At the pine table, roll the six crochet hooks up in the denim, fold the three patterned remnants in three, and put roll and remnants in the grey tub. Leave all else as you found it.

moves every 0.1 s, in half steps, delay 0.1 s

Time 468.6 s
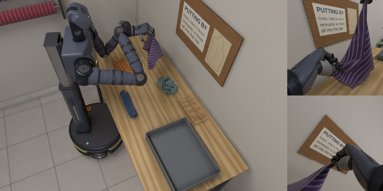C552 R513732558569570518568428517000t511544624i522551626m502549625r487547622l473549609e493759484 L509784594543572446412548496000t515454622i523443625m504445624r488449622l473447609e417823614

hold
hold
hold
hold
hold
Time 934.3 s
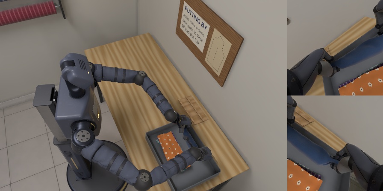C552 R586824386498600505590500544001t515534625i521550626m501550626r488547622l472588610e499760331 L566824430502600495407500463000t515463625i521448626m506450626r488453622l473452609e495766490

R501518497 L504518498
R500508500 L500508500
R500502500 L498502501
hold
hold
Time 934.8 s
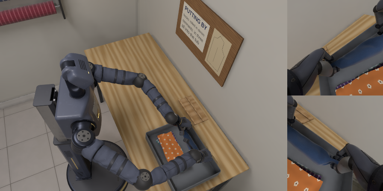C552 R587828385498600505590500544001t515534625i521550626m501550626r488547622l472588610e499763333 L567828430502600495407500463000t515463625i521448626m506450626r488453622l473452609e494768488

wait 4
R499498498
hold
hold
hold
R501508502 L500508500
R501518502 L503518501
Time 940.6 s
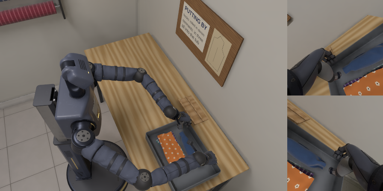C552 R590822379498600505590500544039t515520625i521573626m504574625r487574622l472575609e499761332 L565822436502600495407500463039t515480624i521426625m504426625r488426621l472424610e494765496

R487474490500502500500t500484500i500517500m500516500r500515500l500517499 L488474512500502500500t500516500i500483500m500483500r500484501l500484499
R482456482500506500500t500477500i500523500m500522501r500520501l500522496 L481458521500504500500t500523500i500477500m500478500r500477500l500479495e498474538
R475448476498508501500t500476498i500524498m500524500r500523500l499520493 L473448529503504501500t501524499i500476499m500476500r500479500l501483494
R470448476498508501500t500483498r500515499l500512494 L468448533503504501500
R467452479500508500500r500510499e477468462 L468452533501506502500r500492500l499493496
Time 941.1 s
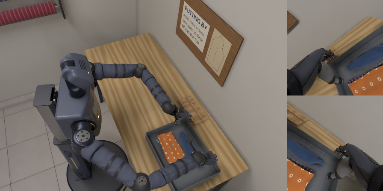C552 R587814376498600504591500540087t515496625i521599626m504598626r487597623l472599605e496757325 L561814440502600495406500465088t515504625i521400626m504402626r488402622l473403606e494760503

R466460482500508500500l500502499 L468460533501506502500r500496500
R464466482498508501500 L466466534503506501500t500501500
R461472484498508501500 L463472535r500499500
R460474487498506501500 L463474537501504502500
R458476487500506500500 L463476537501506502500
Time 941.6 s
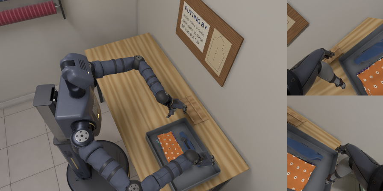C552 R577803370499600503594500533096t515487623i521606624m504606625r487607622l472605602e488750315 L552804450502600497405501470096t515512623i521396625m504394625r487393622l472396602e490756516

R457476485500506500500 L462476538501506502500e477480549
R456478484498506501500 L459478537501506502500
R454478484498506501500 L457478537503506501500
R454478484498506501500e467484473 L456480540503506501500
R453480485498506501500 L454482541501506502500
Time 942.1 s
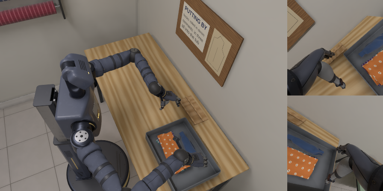C552 R564797366500600502596500527096t515488623i521606624m504606625r487607622l472605602e478747306 L540797461501600498403500475096t515512623i521396625m504394625r487393622l472396602e481751532

R452482483500506500500 L454482541500506500500
R450486484501506502500 L452484542
R449486482498508501500 L453484543503504501500
R447486481498508501500 L451486544503506501500
R447488481498506501500 L449488545501506502500
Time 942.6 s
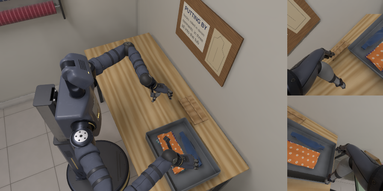C552 R552793362500600501598500521096t515488623i521606624m504606625r487607622l472605602e469746300 L528793471501600499402501480096t515512623i521396625m504394625r487393622l472396602e473750542

R445490482498506501500 L447490544501506502500
R442492481498506501500 L446494547501506502500
R445494482500506500500 L446496547501506502500
R454498484 L455498538
R467498488499504503500 L468498527502502499500
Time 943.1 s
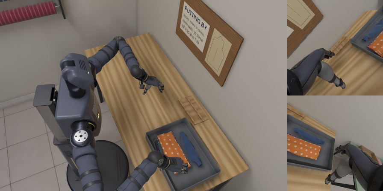C552 R537790356501600500599499515096t515488623i521606624m504606625r487607622l472605602e456745294 L514790484500600499401500485096t515512623i521396625m504394625r487393622l472396602e456749555

R484500494 L484500513e479488511
R497500499500500500500 Le494492502
hold
R500500500
hold
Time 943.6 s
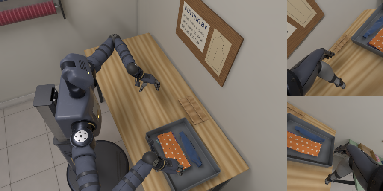C552 R532790355500600500599500514096t515488623i521606624m504606625r487607622l472605602e452746293 L510790487501600500401501486096t515512623i521396625m504394625r487393622l472396602e451747558

hold
hold
hold
hold
hold
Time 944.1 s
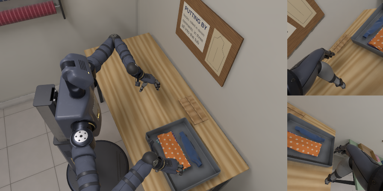C552 R532790355500600500599500514096t515488623i521606624m504606625r487607622l472605602e452746293 L510790488501600500401501486096t515512623i521396625m504394625r487393622l472396602e451747558

hold
hold
hold
hold
